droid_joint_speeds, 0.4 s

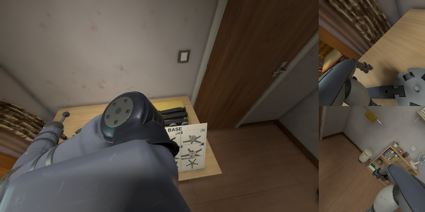R joints -3 124 18 121 101 -55 45, 463 -313 549, 0 0 -100, 100 0 0, 96, tips 15 -12 123, 21 106 124, 4 106 125, -13 107 122, -28 104 102. L joints -65 -2 73 74 34 -51 77, -377 562 107, 6 2 -100, 92 -38 5, 96, tips 15 10 124, 24 -103 125, 6 -103 125, -10 -41 66, -21 -39 60. Torso joints 876. Base. Head 72 48. Camera 75 74 786, 21 64 -74, 95 -32 0

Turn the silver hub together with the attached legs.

[0.00, 0.00, 0.00, 0.00, 0.00, 0.00, -0.01, 0.00, 0.000, 0.000, 0.000, 0.000, 0.000, 0.000, 0.000, 0.000, 0.000, 0.000, 0.000, 0.000, 0.000, 0.000, 0.000, 0.49, 0.48, 0.44, -0.20, -0.63, -1.10, 0.69, 0.00, 0.000, 0.000, 0.000, 0.000, 0.000, 0.000, 0.000, 0.000, 0.000, 0.000, 0.000, 0.000, 0.000, 0.000, 0.000, -0.002, 0.000, 0.000, 0.000, 0.00, 0.00]
